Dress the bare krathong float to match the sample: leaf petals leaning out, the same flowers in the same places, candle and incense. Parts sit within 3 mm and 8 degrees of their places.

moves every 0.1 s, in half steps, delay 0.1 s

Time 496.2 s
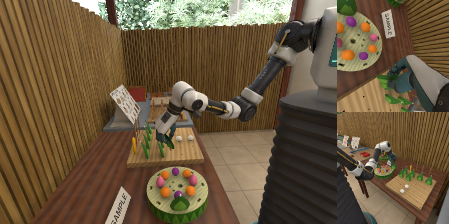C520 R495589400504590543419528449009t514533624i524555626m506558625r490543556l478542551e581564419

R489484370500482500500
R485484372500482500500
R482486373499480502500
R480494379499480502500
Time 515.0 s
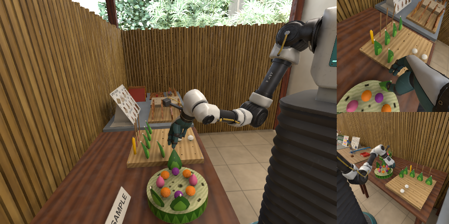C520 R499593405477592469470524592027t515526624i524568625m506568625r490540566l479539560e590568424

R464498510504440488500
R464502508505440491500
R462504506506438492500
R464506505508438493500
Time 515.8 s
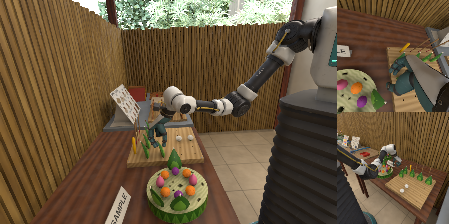C520 R485597409515596475413525543028t515525624i524568625m506568625r490540566l479539560e576560433

R494498501503486500500
hold
hold
hold
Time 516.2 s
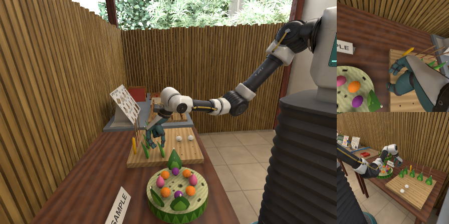C520 R484597409517596477411525538028t515525624i524568625m506568625r490540566l479539560e575559433

B499498502
B496492506
B492484512
B488478517
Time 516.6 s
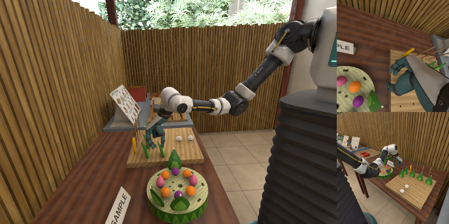C520 R483597409517596478410525537028t515525624i524568625m506568625r490540566l479539560e573559436

B486472521
B484468524
B483466526
B482466527
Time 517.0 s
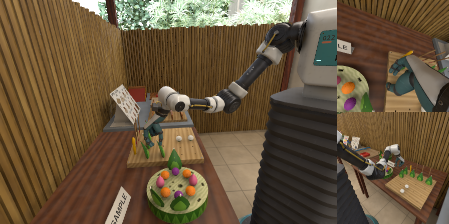C520 R480597414519596479408525530028t515525624i524568625m506568625r490540566l479539560e568559445

B483466526
B484468524
B486473521
B489479517
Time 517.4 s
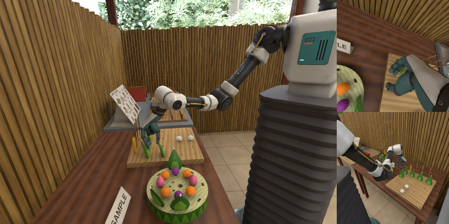C520 R477597416521596480406525523028t515525624i524568625m506568625r490540566l479539560e563559454

B493485511
B496492506
hold
hold
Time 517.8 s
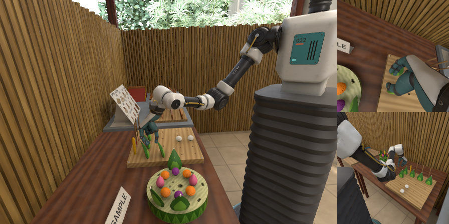C520 R476597417521596481405525521028t515525624i524568625m506568625r490540566l479539560e561560457

hold
hold
hold
hold
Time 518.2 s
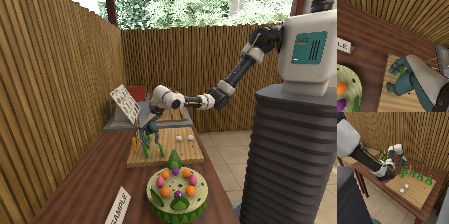C520 R476597416521596481405525521028t515525624i524568625m506568625r490540566l479539560e561559457

hold
hold
R503496500
R499494502502498501500
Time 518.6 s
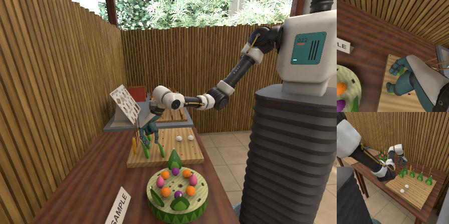C520 R476597417521596481405525521028t515525624i524568625m506568625r490540566l479539560e561559457

R494492505
R485490513504494505500
R474486520507490508500
R462482529509486512500
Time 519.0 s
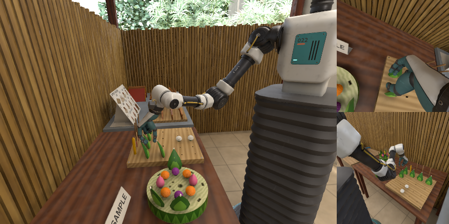C520 R472596419519597484404521517028t515525624i524568625m506568625r490540566l479539560e559558458

R450478535509484515500
R443478542511480516500
R439478544512480517500
R443486542511480519500
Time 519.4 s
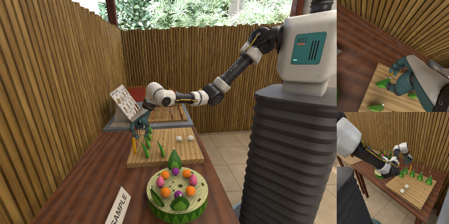C520 R459592428510599494401510505028t515525624i524568625m506568625r490540566l479539560e553553461

R452494536509484517500
R465506529506488512500
R479514517504492508500
R491512508
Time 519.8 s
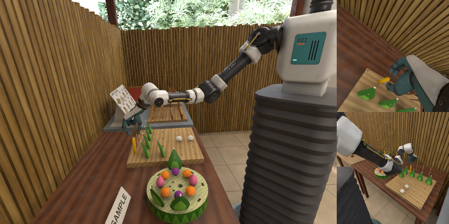C520 R450594435501600500400501496028t515525624i524568625m506568625r490540566l479539560e551551462

R498508503
R502504501500500503500
hold
hold
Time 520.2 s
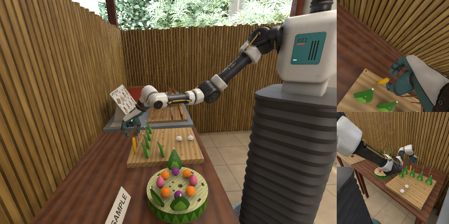C520 R450596435500600500400500495028t515525624i524568625m506568625r490540566l479539560e551551462

hold
R504502498
R504508498
R504520498
R503530500
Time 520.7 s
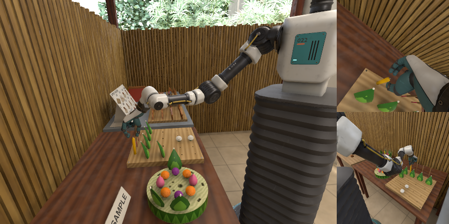C520 R450597435500600500400500495028t515525624i524568625m506568625r490540566l479539560e552552461

R504540501498500499500
R504540501
R503536500500500500500
R503530500t500505500i500496500m500495500
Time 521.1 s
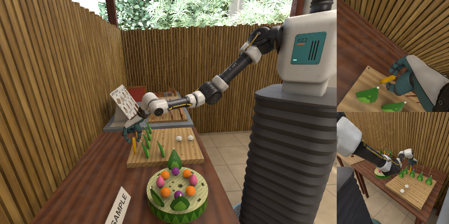C520 R450606435501600499400501495028t515525624i524568625m506568625r490540566l479539560e552552458

R503520500
R504510501t500505500i500496500m500495500
R503500500t500504500i500496500m500495500
Rt500504500i500496500m500495500
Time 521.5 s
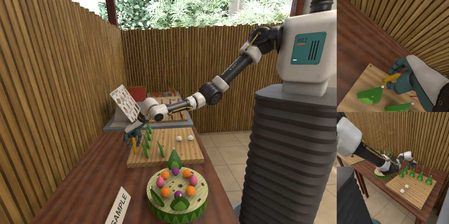C520 R450611435500600500400500495018t515530624i524564625m506563625r490540566l479539560e552552456

Rt500504500i500496500m500495500
Rt500504500i500495500m500495500
Rt500505500i500495500m500495500
Rt500499500i500495500m500500499
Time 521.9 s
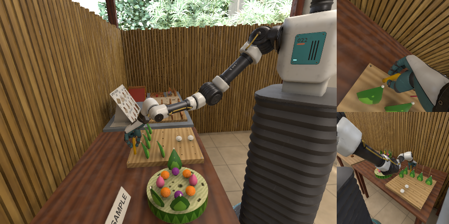C520 R450611435500600500400500495010t515534625i524559625m506558626r490540566l479539560e552552456

Rt500499499i500495500
R504492501i500495500
R503484500t500503499i500499500m500499500
R503472500t500509498i499499499m500497499r500500499l500500499
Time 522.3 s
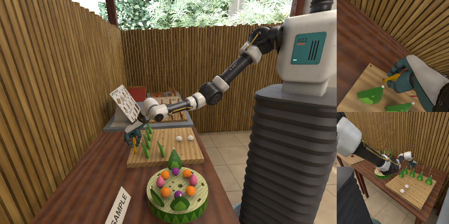C520 R450610435500600500400500495009t515532624i524553626m506559625r490540566l479539560e552552457

R503462500t500507499r500500497l501500497
R504454498
R506446492500498500500i499497499r500500497
R511438476500492500500t500506499m500496499r500500497l500501498
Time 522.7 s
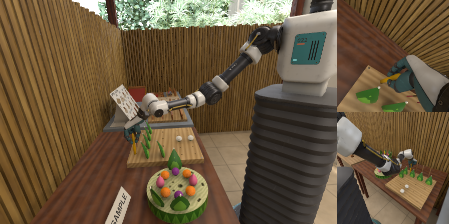C520 R450603435500600500400500495007t515535624i524555625m507558625r490540563l479539557e552552460

R517436455500488500500
R527438430500480500500t500506498r500501497l500501498
R537446410500474500500l500501498
R548460398500470500500t500507498m499496498
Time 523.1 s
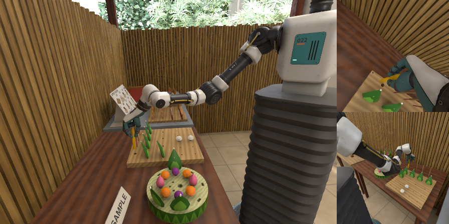C520 R454590423500600500401500483006t515535624i524554625m507558626r490541560l479540555e553553456

R558472396500466500500r499501498l500501498
R568480396498464499500
R577488400498464499500t500508498
R585496409500464500500m500495498r500501498l500500499
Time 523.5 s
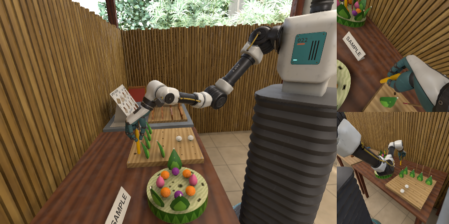C520 R466585401500600500408500460006t515535624i523554625m506558625r490542558l478541553e559557446

R592502417500464500500
R600508426500464497500l500501499
R601512434500466497500r500501499
R600516446498468499500
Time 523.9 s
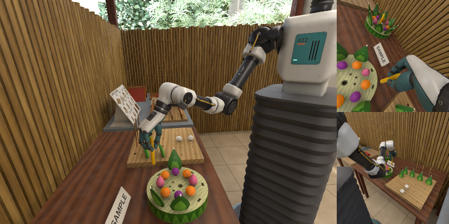C520 R486587384501600500422501437006t515536624i524554625m506558625r490542557l478542552e570564438

R594520454498472499500
R581526467500478500500
R564530476500482500500
R544532486500488500500
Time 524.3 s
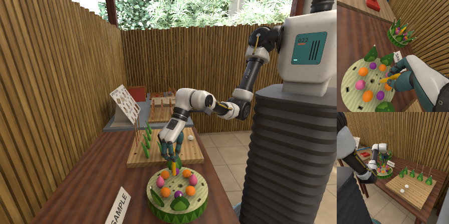C520 R505592375500600500436500423006t515536624i524554625m506558625r490543556l478542551e583568434

R526530492500494500500
R514522495498496499500
R507514498
R503504500
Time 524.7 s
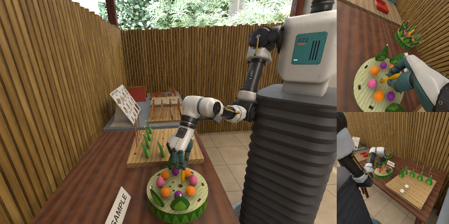C520 R509598373501600499440500420006t515536624i524554625m506558625r490543556l478542551e587569435

hold
hold
Rt499508498l500500499
R496498499
R491500498
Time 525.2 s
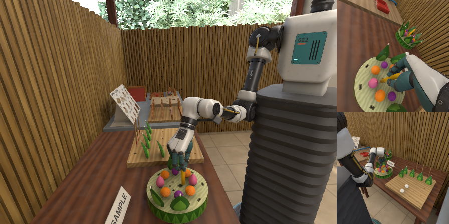C520 R509599373501600499440500420006t515536625i524554625m506558625r490543556l478542551e586569435

R491500498
R494498498
R496498499
R496498499
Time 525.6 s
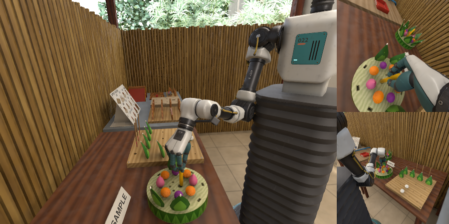C520 R507600372501600499440500420006t515536625i524554625m506558625r490543556l478542551e585569435

R497498498
R498496499
R498496499
R500498500
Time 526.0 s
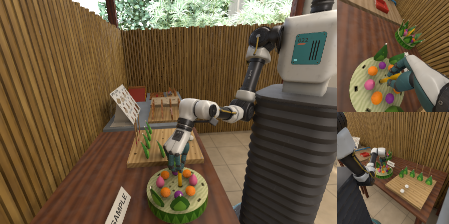C520 R506600372501600499440500420006t515536625i524554625m506558625r490543556l478542551e584568435

R501500498
R503502500
R503502500
R503502500
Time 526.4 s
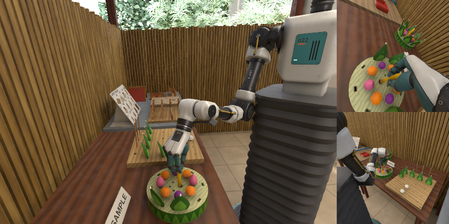C520 R506601372501600499440500420006t515536625i524554625m506558625r490543556l478542551e584568435

R503502500
R503496500
hold
hold
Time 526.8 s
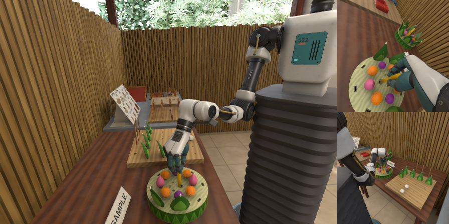C520 R506601372501600499440500420006t515536625i523554625m506558625r490543556l478542551e584568435

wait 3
R503496500
R504494501502500501500t498508497i500498499m500494497
R507490500
R511490499
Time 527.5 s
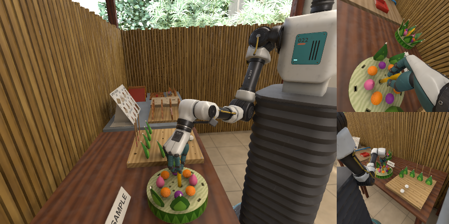C520 R506600372501600500440500420006t514536624i524554625m506558625r490543556l478542551e584569434

R516492499502502501500t499505498i500499500m500495498l501499501
R517494501502502504500r500499501
R513494500t500506498r500499502l501499502
R510496500i499500500
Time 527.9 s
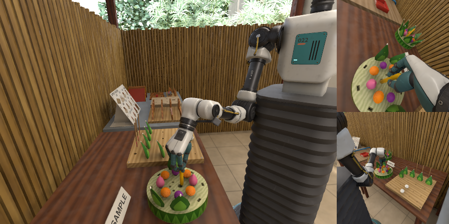C520 R509599372499600501439500421006t514535624i524554625m507558625r490542557l478541551e587569434

hold
hold
hold
hold
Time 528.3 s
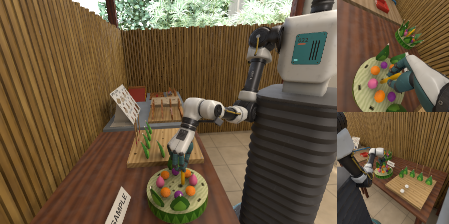C520 R509599372499600501439500421006t514535624i523554625m507558625r490542558l478541553e588569434

hold
R500498497
R494500495
R491500495
R492498497
R495498496
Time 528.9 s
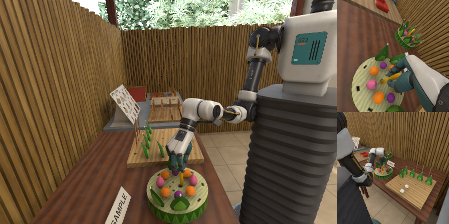C520 R507600372499600501439500421006t514535624i523554625m507558625r490542558l478541553e586569433

R498498496
R500498497
hold
R500498500
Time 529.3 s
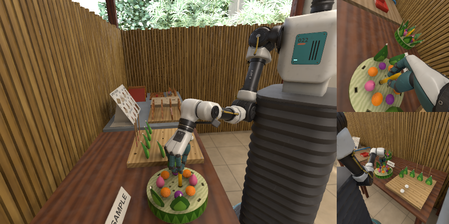C520 R506600371499600501439500421006t514535624i523554625m507558625r490542558l478541553e585568433

R500500500
R503502500
R503504500
R503504500
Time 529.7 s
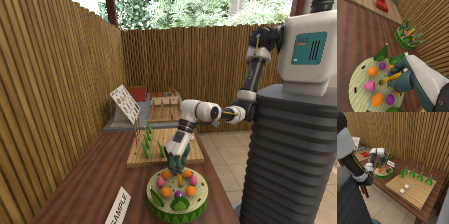C520 R506601371499600501439500421006t514535624i523554625m507558625r490542558l478541553e585568433

R503502500
R503502500
R502504501
R503506502
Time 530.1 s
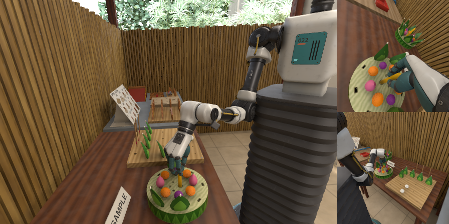C520 R506602371499600501439500421006t514535624i523554625m507558625r490542558l478541553e585569433

R502508504
R503508502
R503506502
R503506500
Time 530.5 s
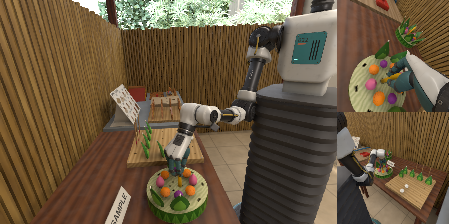C520 R506605372499600501439500421006t514535624i523554625m507559625r490542558l478541553e586569434

R503508500t501506499i500499499
R503506500
hold
hold
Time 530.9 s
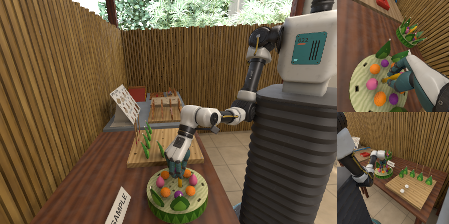C520 R506606372499600501439500421006t515536625i524555625m507558625r490542558l478541553e586569434

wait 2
R502498501
R502500501
hold
R503496500
Rt500507498i500498500
hold
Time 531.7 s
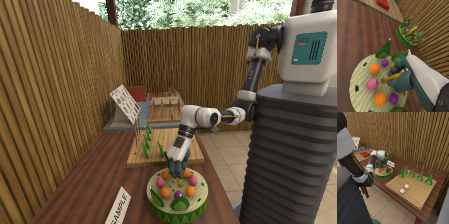C520 R506606372499600501439500421006t515536625i524555625m507558625r490542558l478541553e586569434

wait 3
Rt500506498
Rt500503499i500499500m500498499
Rt500499500i500501500m500501500
Rt500497500i500503500m500503500
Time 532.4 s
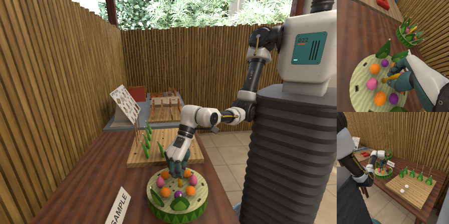C520 R506606372499600501439500421006t515535624i524554626m507559625r490542558l478541553e586569434

Rt500495500i500505500m500505500
Rt500489500i501514500m500511500r500500502l500500502
Rt500492500i500512500m500508500r500498503l500500503
Rm500504500r500497504l500499503
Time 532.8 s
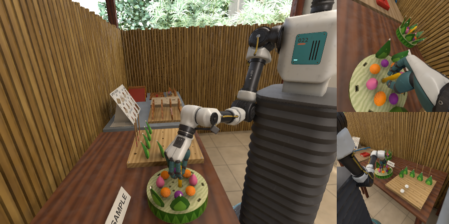C520 R506606372499600501439500421022t515528625i525563626m507567625r490542559l478541554e586569434

Rr500498504l500500503
Rr500499503l500500502
Rr500500502l500500502
R500496500r500500502
